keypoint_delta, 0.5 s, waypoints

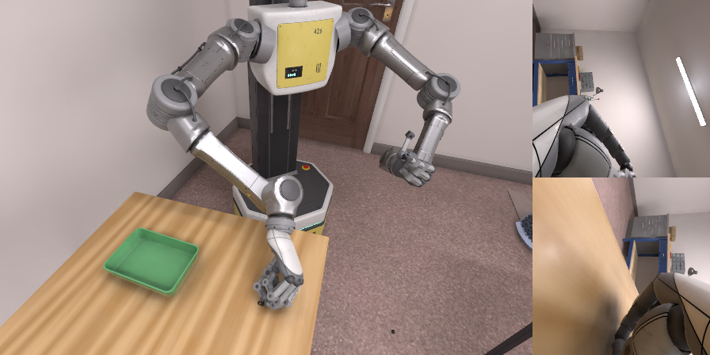R -10 565 268, -58 64 -50, 63 -3 -78, 0, tips 19 44 121, 20 58 124, 7 47 74, -11 45 66. L 319 369 505, -68 -62 -40, -51 0 86, 0, tips 17 -39 134, 18 -61 135, 7 -49 68, -11 -47 60. Camera 1273, 0 64 76, 100 1 0

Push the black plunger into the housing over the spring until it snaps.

R502493502498499504504499496t499491501i499508500m500501504r500499505 L500500500502500496498500504t498465483i507534481r500501500
